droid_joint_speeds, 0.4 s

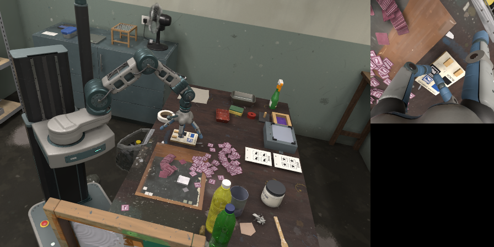R joints -96 23 47 90 0 43 -59, 175 583 66, 0 0 -100, -66 75 -1, 13, tips 0 -15 157, 116 0 145, 0 16 157, -112 0 147. Torso joints 591. Camera 1109 -253 1006, -61 56 -57, 61 78 12

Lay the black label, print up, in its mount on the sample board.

[0.01, -0.11, 0.24, -0.24, 0.00, 0.01, 0.10, 1.00, 0.000, 0.000, 0.000, 0.000, 0.000, 0.000, 0.000, 0.000, 0.000, 0.000, 0.000, 0.000, 0.000]
